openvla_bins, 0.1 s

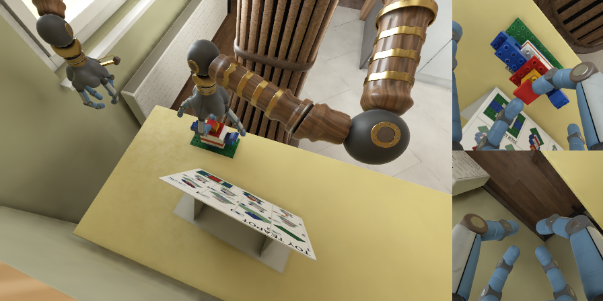R -480 -208 856, 1 46 89, -35 83 -43, 44, tips 0 -32 178, 32 0 179, 0 32 179, -32 0 179. L -55 -98 776, 0 46 89, 34 -84 43, 25, tips 0 22 162, 122 0 174, 0 -22 162, -122 0 174. Base. Camera 1493, 0 -46 -89

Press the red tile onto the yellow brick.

128 128 128 128 128 128 57 128 128 128 128 128 128 128 128 128 128 128 128 129 128 128 128 128 128 14 128 128 128 128 128 128 128 128 128 128 128 128 128 128 128
